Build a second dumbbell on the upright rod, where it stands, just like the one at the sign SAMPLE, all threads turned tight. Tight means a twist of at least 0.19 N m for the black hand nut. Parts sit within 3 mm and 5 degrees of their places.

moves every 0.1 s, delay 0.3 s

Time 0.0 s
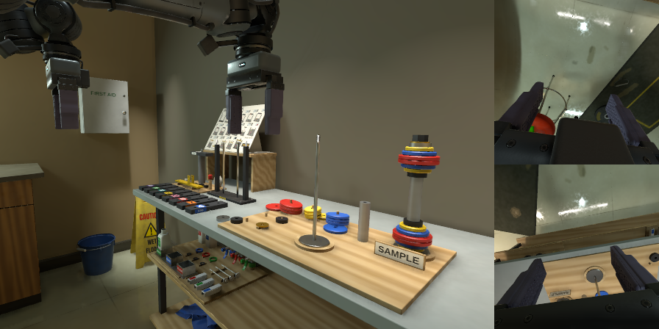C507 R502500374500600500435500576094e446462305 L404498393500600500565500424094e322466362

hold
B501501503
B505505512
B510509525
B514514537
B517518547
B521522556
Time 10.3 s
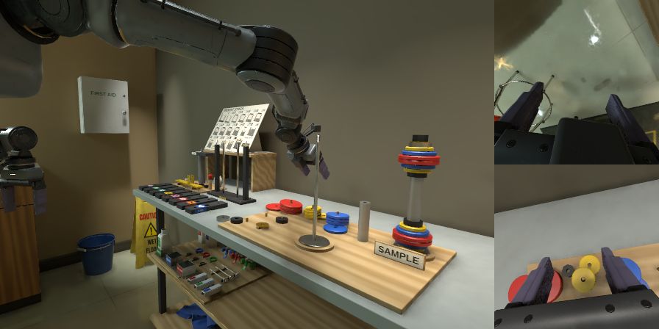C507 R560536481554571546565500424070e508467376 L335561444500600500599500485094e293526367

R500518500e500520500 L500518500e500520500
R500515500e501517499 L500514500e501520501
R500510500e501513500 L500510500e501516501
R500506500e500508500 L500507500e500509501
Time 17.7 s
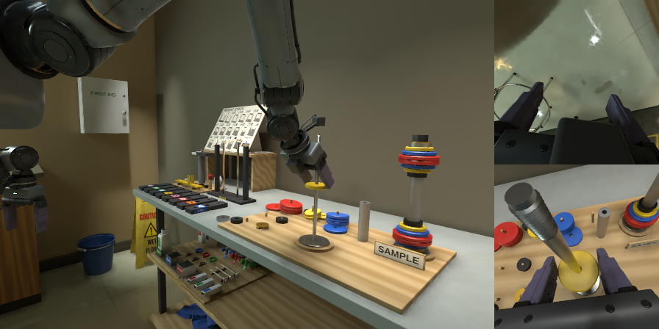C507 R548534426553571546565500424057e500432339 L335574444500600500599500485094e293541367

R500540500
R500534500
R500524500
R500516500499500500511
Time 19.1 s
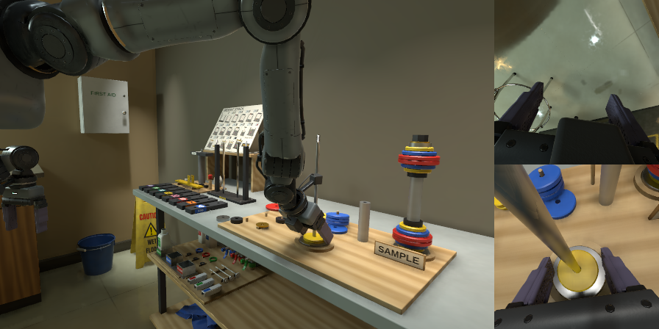C507 R548568426553571546565500424068e509452352 L335574444500600500599500485094e293541367

R467475511498512500500e499501496
R476478525498514500500
R490482535498514500500
R508485539498515500500
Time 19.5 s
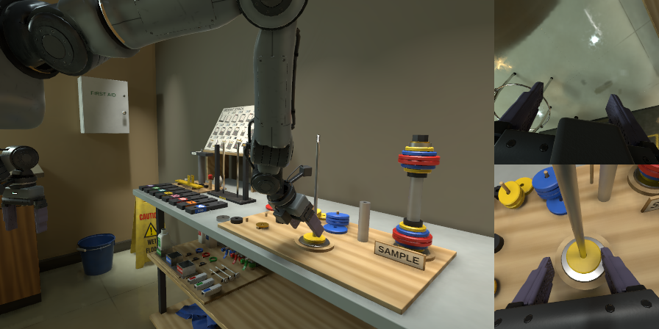C507 R539561425556572541560499420068e508448350 L335574444500600500599500485094e293541367

R525488539497516500500
R536490534497516500500
R542492528497516500500
R545494524497515500500
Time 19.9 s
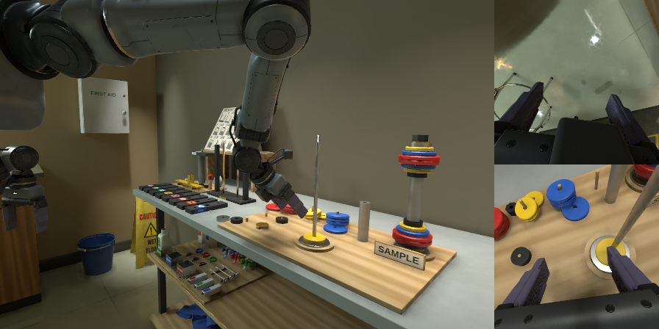C507 R534553438563573527542497409084e510458358 L335574444500600500599500485094e293541367

R547495522498513499500
R547497522498511499500
R547499523498510500500
R540500520499506500500
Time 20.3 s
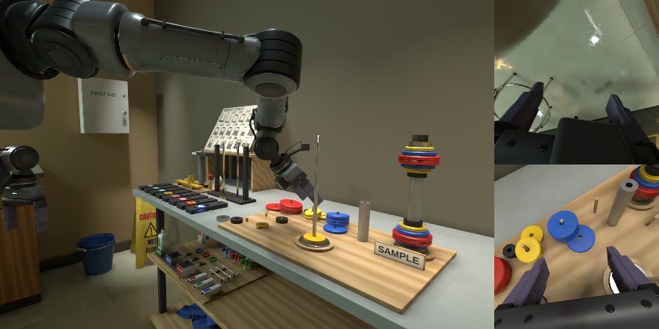C507 R552549451567574508520493402084e510471376 L335574444500600500599500485094e293541367

R531501515
R519502508500501499500
R507501503
hold
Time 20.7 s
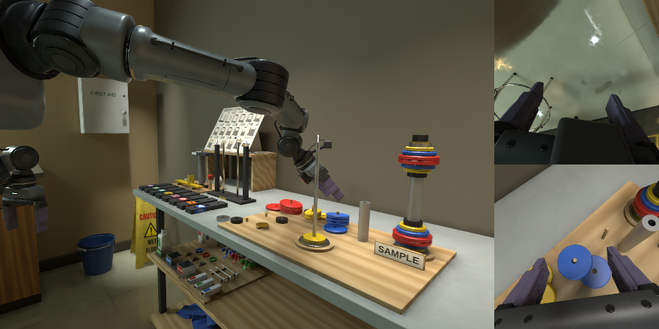C507 R571548461567574497506490401084e506477392 L335574444500600500599500485094e293541367

hold
R501511498
R500522498
R499527498
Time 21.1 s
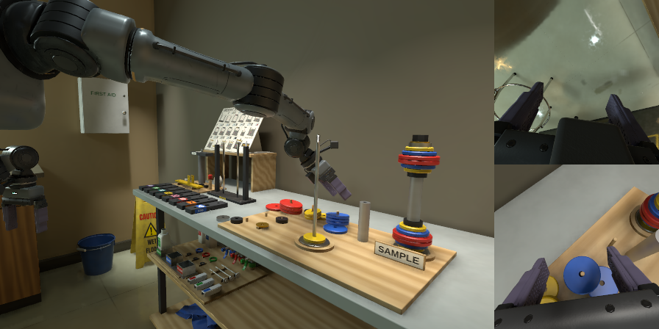C507 R576549463567574496505490401084e505478396 L335574444500600500599500485094e293541367

R498527498
R499522497
R499516498
R500508499
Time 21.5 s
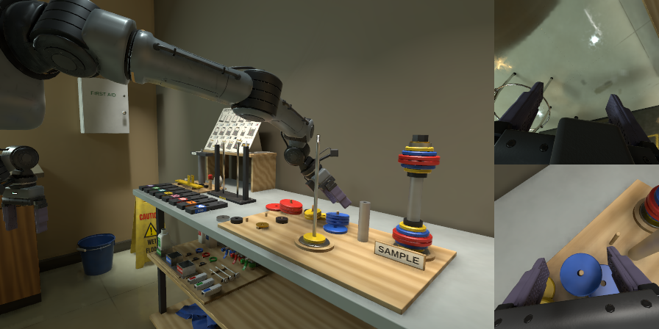C507 R576556462568574496505490401084e504481397 L335574444500600500599500485094e293541367

R500503500
hold
R500500500500500500460
R500499500500500500460
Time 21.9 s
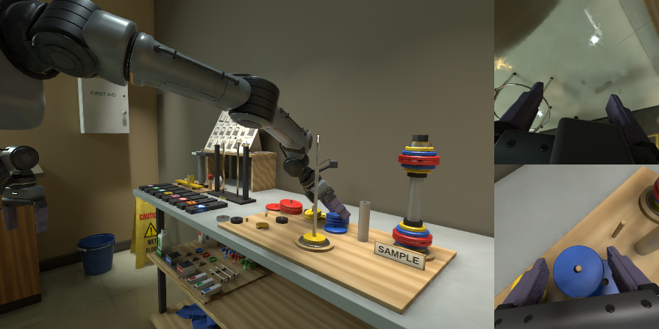C507 R576564461568574496505490401084e503484398 L335574444500600500599500485094e293541367

R500499500500500500460
hold
hold
R500500500500500500460
R500500500500500500490
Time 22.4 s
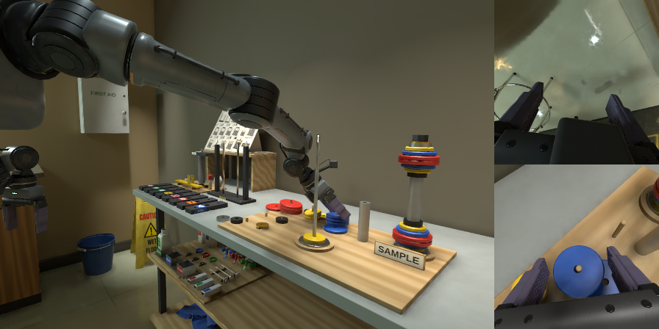C507 R576564461568574496505490401072e503484398 L335574444500600500599500485094e293541367

R500500500500500500490
R500500500500500500490
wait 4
R500488500
R500475500e506486494
R500462499500499500500
R497455497500497500500
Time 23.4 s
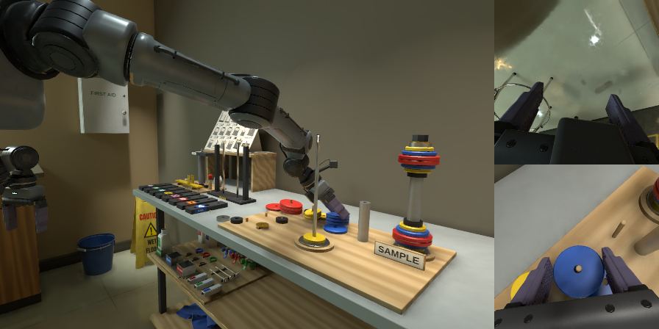C507 R576563461567574496506490401071e503484398 L335574444500600500599500485094e293541367

R492451494501494500500
R488450490502491500500
R486450487502488500500
R485451485502486500500
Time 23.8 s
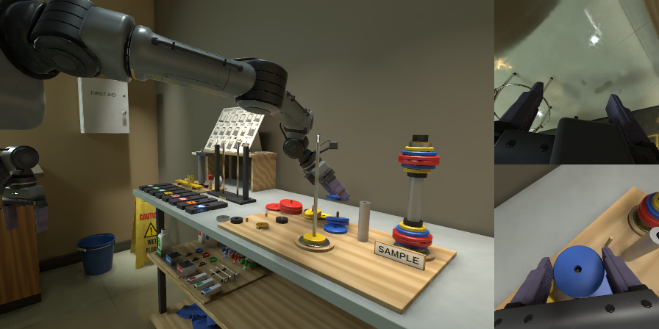C507 R574546460568574499509491401071e506476392 L335574444500600500599500485094e293541367

R485452484502485500500
R484453483503484500500
R484453481503483500500
R483453479503483500500
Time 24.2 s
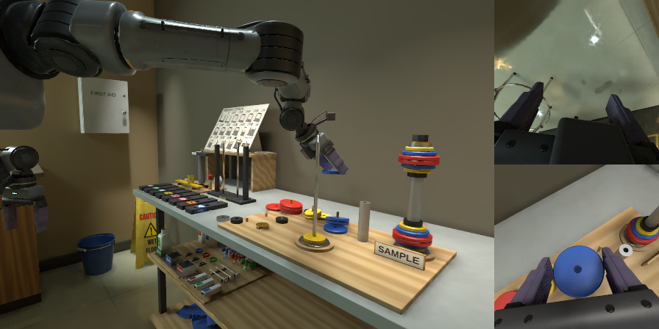C507 R568525454567573515528494404071e511465374 L335574444500600500599500485094e293541367

R482456476503484500500e487480449
R481460473503486500500e483483450
R478472467503487500500e477484447
R476484462502489500500
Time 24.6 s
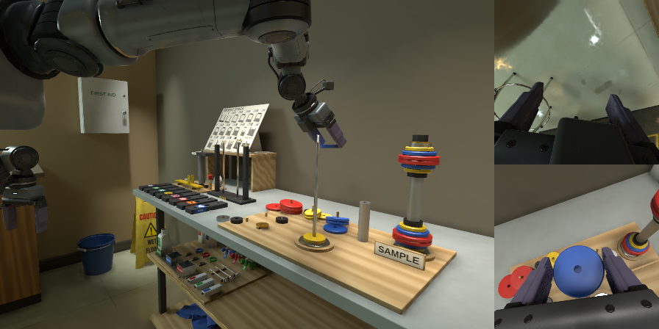C507 R560504445561572534551498414071e509453352 L335574444500600500599500485094e293541367

R479495466501494500500
R484503475
R492503487500499500500
R498500496
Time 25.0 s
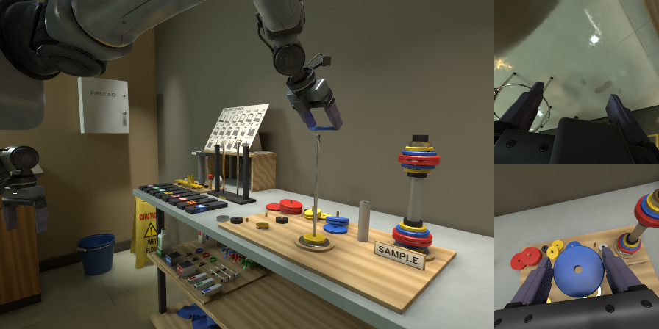C507 R551494430554571546564500423071e499446329 L335574444500600500599500485094e293541367

hold
hold
R500500501
R500502502
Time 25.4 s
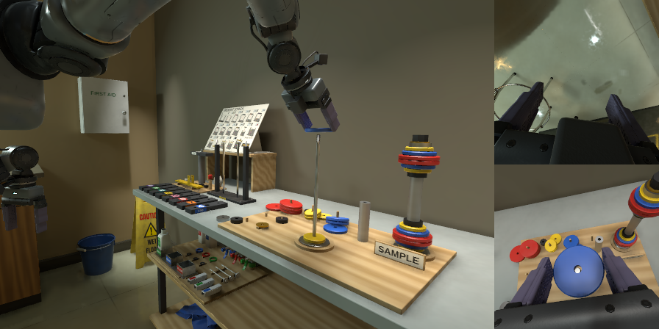C507 R548496425554571546565500424071e494445321 L335574444500600500599500485094e293541367

R500504501
R500508500
R500518500
R500529500
R500540500e502506501
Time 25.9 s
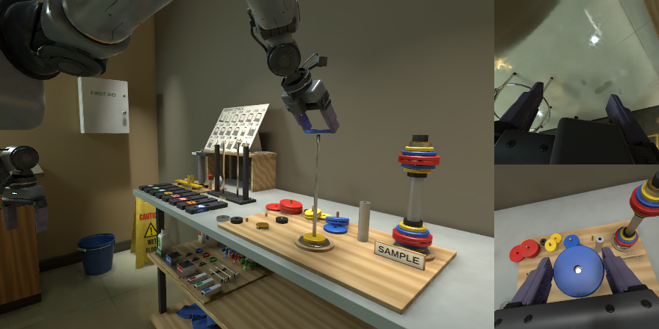C507 R547497426553571546565500424071e494445321 L335574444500600500599500485094e293541367

R500548500e504509503
R500551500e505508505
R500552500e508507510
R500552500e509509512
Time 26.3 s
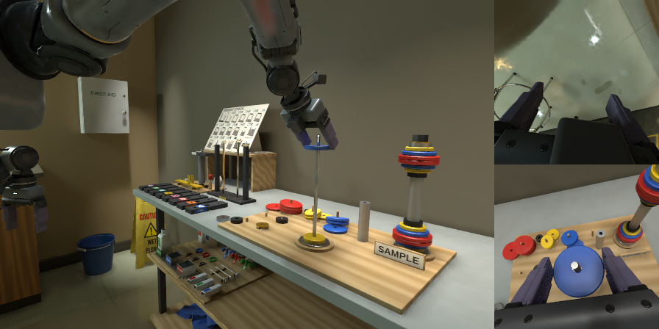C507 R547510426553571546565500424071e495446322 L335574444500600500599500485094e293541367

R500552500
R500551500
R500550500
R500547500
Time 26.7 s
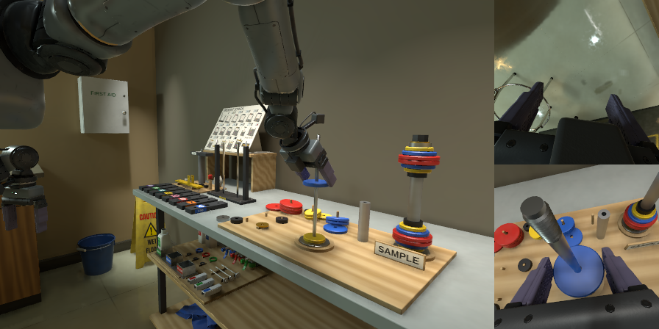C507 R547533426553571546565500424071e498450326 L335574444500600500599500485094e293541367

R500542500
R500530500
R501519500500500500511
R501509500
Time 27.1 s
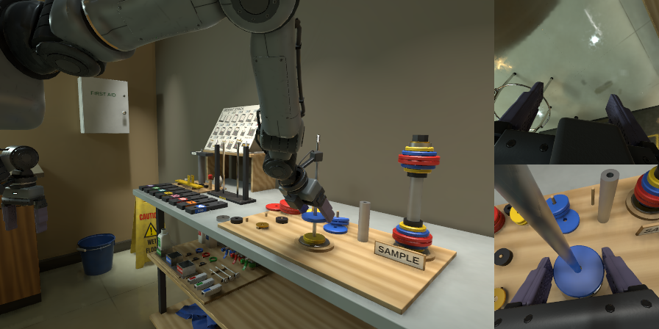C507 R547556426554571546565500424071e504454337 L335574444500600500599500485094e293541367

hold
hold
hold
hold
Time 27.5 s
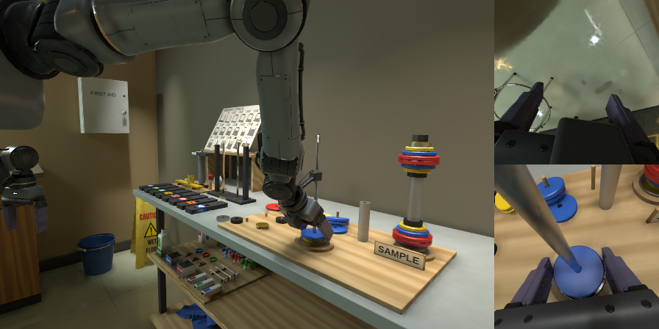C507 R548565426554571546565500424072e507457343 L335574444500600500599500485094e293541367

R499500500
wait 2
R491490497e496497488
R480480496500500501512e492493479
R469474499501501501500e491491479
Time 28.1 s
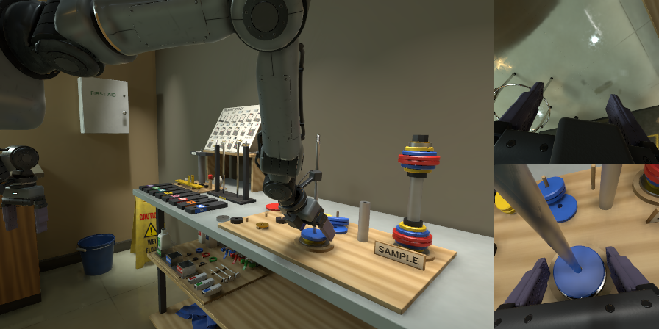C507 R548565426554571546565500424082e507457343 L335574444500600500599500485094e293541367

R464472508501502501500e493494485
R468477524501502502500e500503500
R477483539502503502500
R489489548502503502500
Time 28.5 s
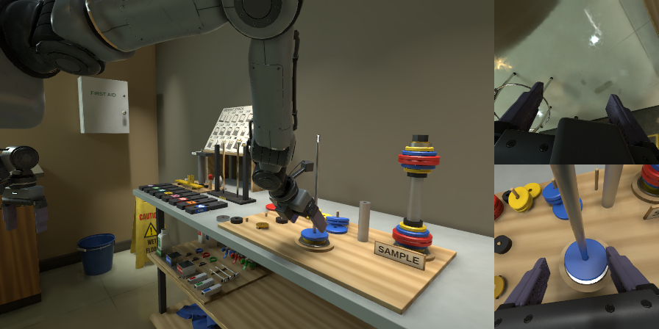C507 R539558425553571546565501424082e504454336 L335574444500600500599500485094e293541367

R499493552501503503500
R507495552501503503500
R512495551501503502500
R515497550501503502500
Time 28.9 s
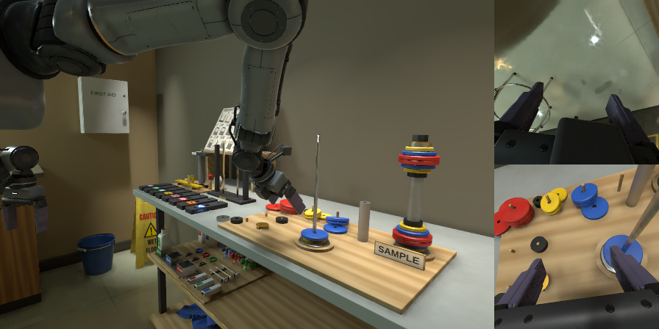C507 R529550440553571546562505421094e507458343 L335574444500600500599500485094e293541367

R516498550502503502500
R516498550502502502500
R516500550501502502500
R517502549501502502500e495506547
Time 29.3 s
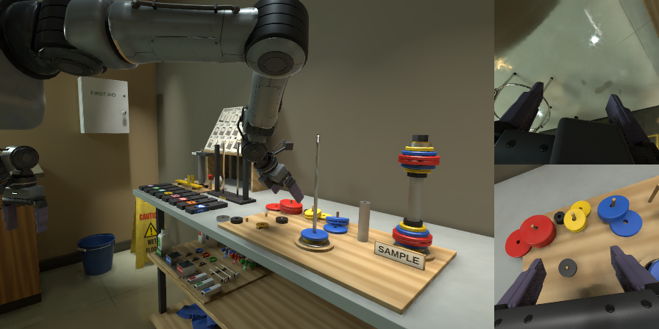C507 R534548463552572545558509419094e511463363 L335574444500600500599500485094e293541367

R516503547
R513502539501501500500
R509503528
R506502514
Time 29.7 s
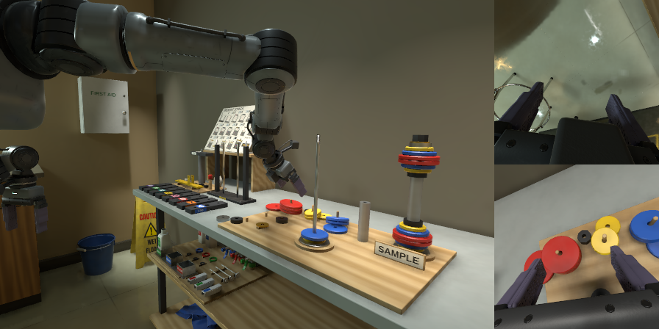C507 R541549485551573545554512417094e510467384 L335574444500600500599500485094e293541367

R502500504
hold
R500500500
R500502500
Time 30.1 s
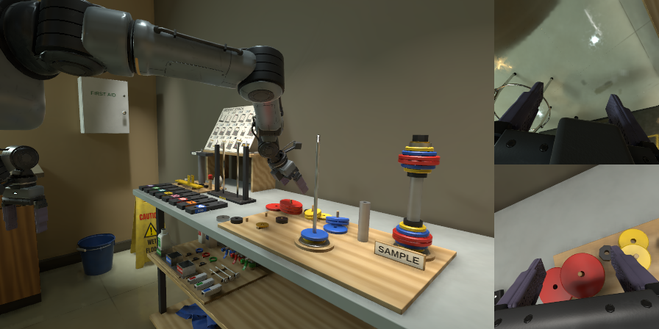C507 R545549498552573545554513417094e506469397 L335574444500600500599500485094e293541367

R499511501
R498520501
R497526502500500501500
R497527502
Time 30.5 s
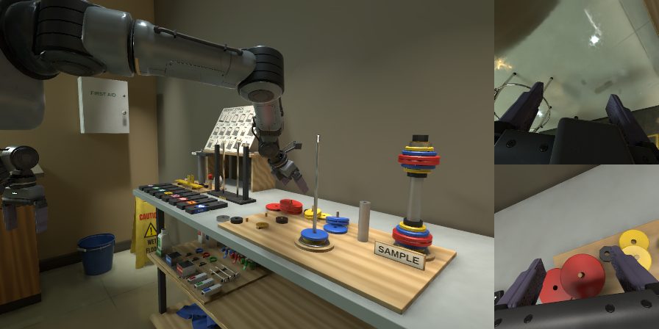C507 R545550498552573545554513417094e506469397 L335574444500600500599500485094e293541367

R498523501
R498516501
R499508501
R500502500
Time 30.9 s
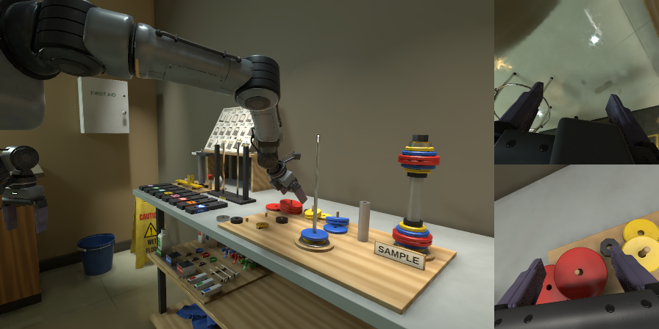C507 R544560499551574545554513417094e504474400 L335574444500600500599500485094e293541367

hold
R500500500500500500460
R500500500500500500460
R500500500500499500460
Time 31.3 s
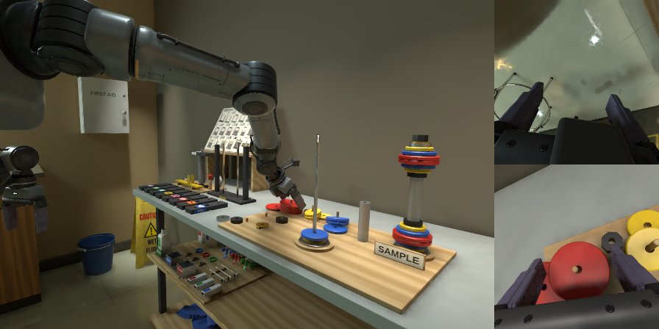C507 R544564499551573545554513417094e503476402 L335574444500600500599500485094e293541367

hold
R500500500500500500460
R500500500500500500490
R500500500500500500490
R500500500500500500490
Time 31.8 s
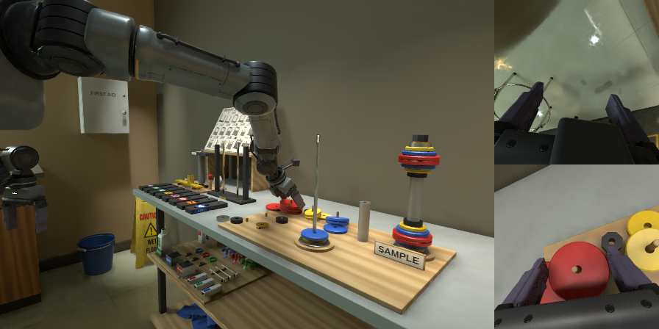C507 R544564499551573545554513417085e503476402 L335574444500600500599500485094e293541367

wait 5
R500488500
R500475500
R501464498
R501459494
R501456486499500499500e509480479
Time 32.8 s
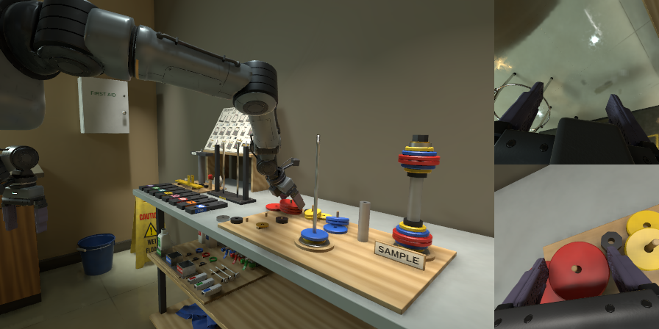C507 R544563499551574545554513417085e504475401 L335574444500600500599500485094e293541367

R502455479499499499500e510481471
R503455473499498499500e509484465
R503458469499498498500e507486463
R502459468499498497500
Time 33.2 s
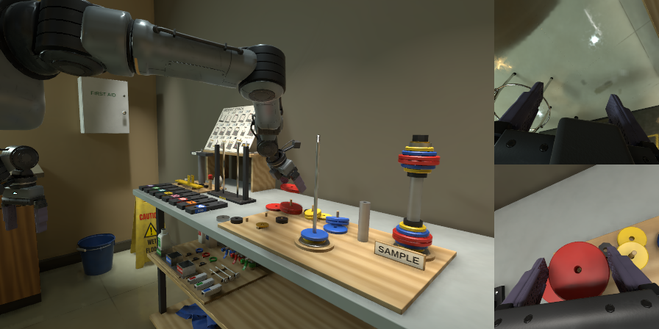C507 R544546496551574544554512417085e507468394 L335574444500600500599500485094e293541367

R501460468499498498500
R502460467499497498500
R503461465499497497500
R502462464498498497500
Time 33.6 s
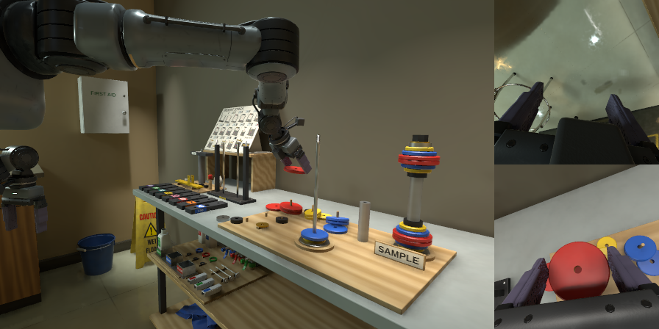C507 R545527483552573545557509419085e511461378 L335574444500600500599500485094e293541367

R502463464498498498500
R502465462499497498500
R503467460499497498500
R503472456499498498500e490506463
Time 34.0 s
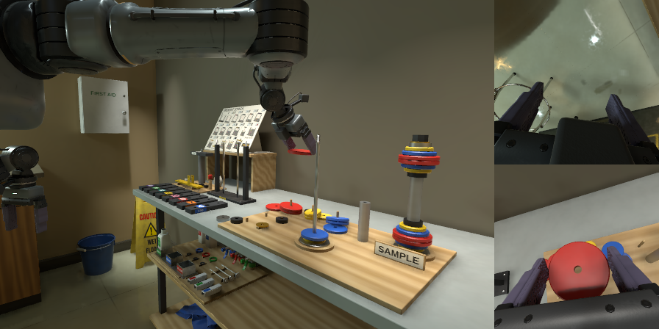C507 R545511467553572545561505421085e511459361 L335574444500600500599500485094e293541367

R503478454499498498500e487507461
R503488452e483498456
R503495453499499499500e480492454
R502501460
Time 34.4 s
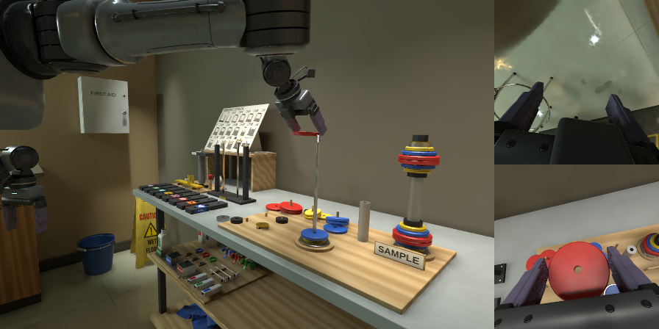C507 R546497449553571546564502423085e508460345 L335574444500600500599500485094e293542367

R501504472
R501504485
hold
hold
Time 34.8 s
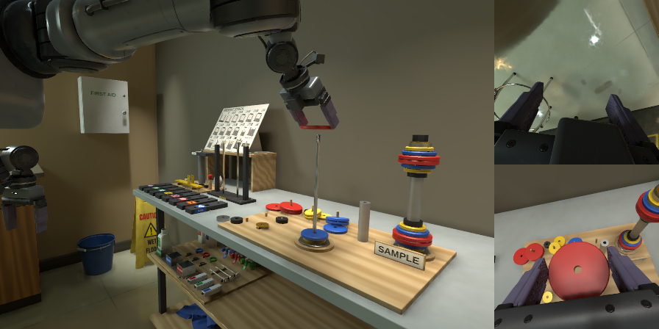C507 R547494429554571546565500424085e499459327 L335574444500600500599500485094e293541367

hold
hold
hold
R500500501
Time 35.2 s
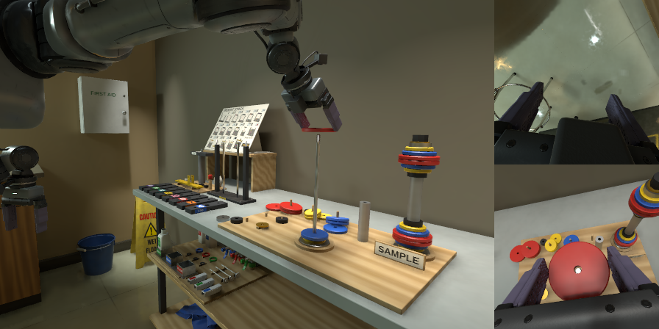C507 R547495426553571546565500424085e497460323 L335574444500600500599500485094e293541367

R501501501
R501504501
R500508500
R500518500
R500528500
